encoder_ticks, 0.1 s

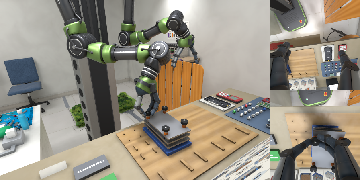R joints -29 9 81 -34 -112 -61, 457 -81 106, 0 0 -100, 12 99 0, 14, tips 0 -17 144, 12 13 145, -12 15 146. L joints 8 -17 127 -33 -86 -129, 371 320 221, 0 0 -100, 44 90 0, 126, tips 0 75 145, 12 -74 147, -12 -74 147. Torso joints 840. Base. Camera 857 -473 429, -71 60 -37, 66 75 -7
1722,2150,2970,1658,773,1350,14,0,-17,144,12,13,145,-12,15,146,2135,1854,3496,1677,1072,583,126,0,75,145,12,-74,147,-12,-74,147,840,0,0,2048

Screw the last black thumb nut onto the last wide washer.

1721,2146,2976,1652,781,1337,16,0,-19,144,12,15,145,-12,17,146,2135,1854,3496,1677,1072,583,126,0,75,145,12,-74,147,-12,-74,147,840,0,0,2048
